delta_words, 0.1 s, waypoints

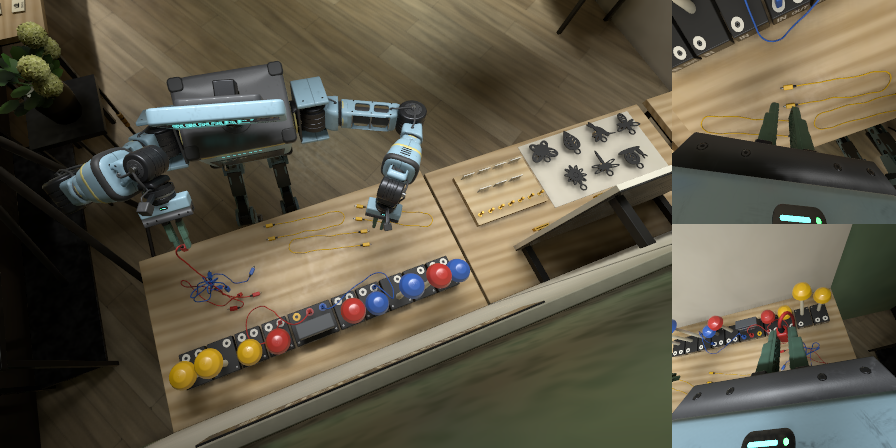R -337 885 271, 24 70 -68, -94 0 -33, 13. L 203 1204 448, -4 98 -18, -97 1 25, 16. Base. Camera 2208, 4 94 35, 100 -5 0

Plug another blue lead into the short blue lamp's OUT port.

R left 4 up 73 away 1 tipnear 10 ccw 13 tipright 5 close 13 L right 0 B500501500
